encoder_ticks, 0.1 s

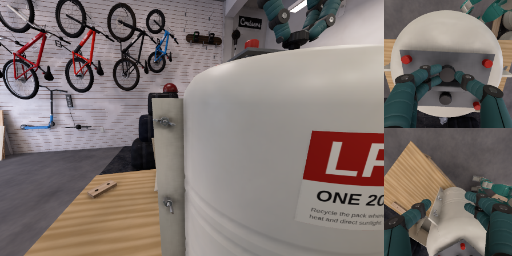R joints 117 54 -67 59 -80 113 27, 563 -228 1190, 0 1 -100, -99 -12 0, 60, tips 0 -39 146, 12 38 146, -12 37 147. L joints 122 47 -70 86 115 -102 24, 450 48 1163, -2 -3 -100, -69 72 -1, 21, tips 0 20 144, 12 -19 146, -12 -18 146. Torso joints 462. Base. Head 34 12. Camera 184 53 1063, 81 55 -21, 56 -83 0
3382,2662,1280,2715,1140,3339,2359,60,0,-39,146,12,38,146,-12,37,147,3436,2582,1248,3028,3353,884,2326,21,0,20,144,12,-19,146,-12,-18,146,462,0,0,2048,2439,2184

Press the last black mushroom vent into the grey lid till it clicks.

3381,2662,1280,2715,1140,3339,2359,60,0,-39,146,12,37,146,-12,38,147,3435,2584,1249,3030,3353,885,2325,7,0,-8,131,12,6,135,-12,4,136,462,0,0,2048,2440,2184
